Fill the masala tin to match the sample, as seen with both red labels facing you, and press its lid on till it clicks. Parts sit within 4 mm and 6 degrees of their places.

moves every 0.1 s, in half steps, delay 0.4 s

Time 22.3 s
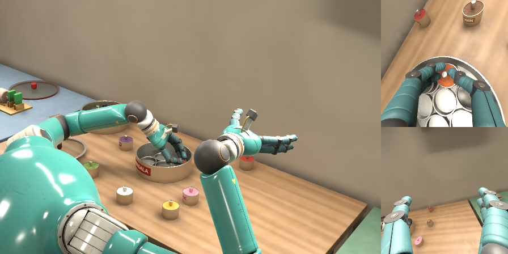C525 R554632540557506582579522443126t500425646i512574647m488574647e538692458 L506718655563576515480535408006t500513645i512494646m488487646e402701666

L501486498500498500500t500503501i500496502m500499500
L512468493500496500500t500504500i500495501m500498499
L525452483503494499500t500504500i500494500m500496499
L547454468504488498500t500504500i500491500m500497500
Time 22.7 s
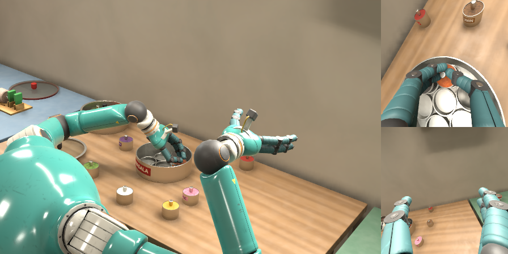C525 R554632540557506582579522443126t500425646i512574647m488574647e538692458 L506718655563576515480535408001t500510644i512497644m488487646e402701666

L564466456506482499500t500503501i500491501m500498501
L574480448506478499500t500502501
L578490445507478497500t500502501i500496501
L580500447507478497500
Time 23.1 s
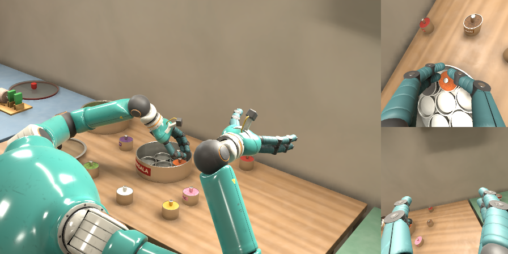C525 R554632540557506582579522443126t500425646i512574647m488574647e538692458 L510710653563575519484536408009t500515644i512492645m488485645e407698666

L580508447507478497500
L577516447507480497500e586472455
L569522452505482496500e571452463
L549522468502490497500e545462474
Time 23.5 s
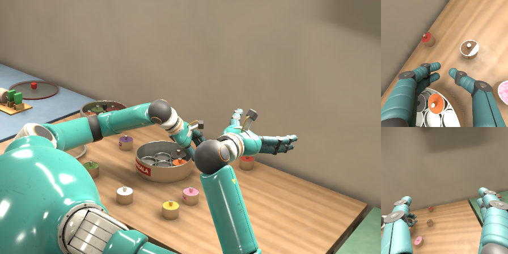C525 R554632540557507582579523443126t500425646i512574647m488574647e538692458 L526706642560573532499540408017t500517645i512484646m488483646e432697661

L529522481501496498500e525486483
L514514493
L504510498
L500506500
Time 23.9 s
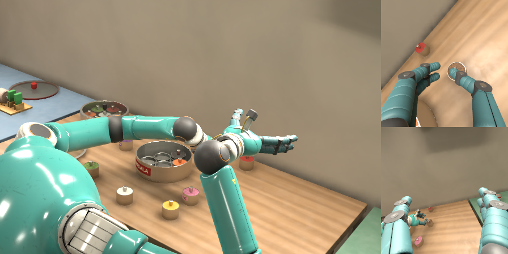C525 R554632540557506582579523443126t500425646i512574647m488574647e538692458 L542710631556570544513544411017t500518645i512484646m488483646e451691651

hold
hold
hold
L499510502
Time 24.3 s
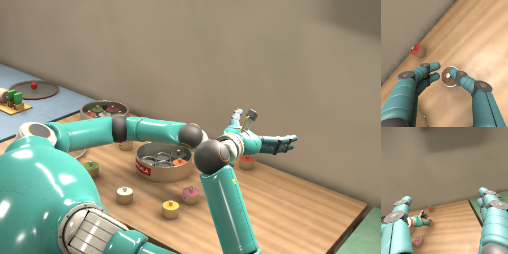C525 R554632540557506582579523443126t500425646i512574647m488574647e538692458 L545713629556570545515545412017t500518645i512484646m488483646e455689648

L500520500
L502526501
L502524501t500496500i500503500m500503500
L500518500t500495500i500504500m500504500
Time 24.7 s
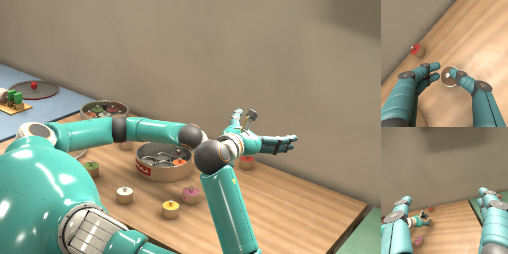C525 R554632540557506582579523443126t500425646i512574647m488574647e538692458 L545713629556570544515544412017t500518645i512484646m488483646e455690648

L500512500t500495500m500504500
L500508500t500495500i500504500m500504500
Lt500495500i500504500m500504500
Lt500501500i500504500m500499500
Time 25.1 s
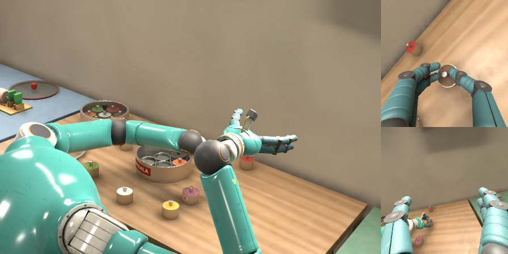C525 R554632540557506582579523443126t500425646i512574647m488574647e538692458 L545719630556570544515545412015t500516646i512485646m488485646e454692648

L500502500t500501500i500504500
Li500504501
Li500504500
Lt500499500i500500499m500502500
